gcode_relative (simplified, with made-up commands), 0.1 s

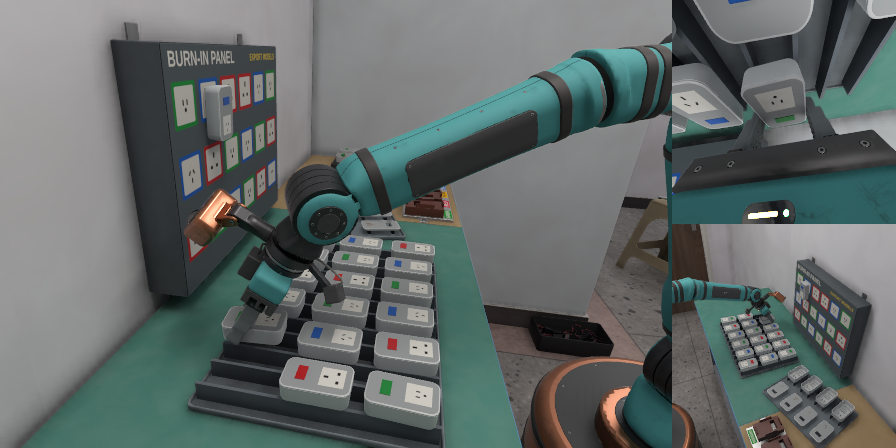R 918 -100 58, 47 -17 -87, 34 94 0, 53. Camera 926 427 437, -25 -89 -39, -97 25 4

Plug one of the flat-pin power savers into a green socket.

G91 G1 X0.3 Y-2.4 Z13.7 A0.1 B-3.3 C0.7 S47.6
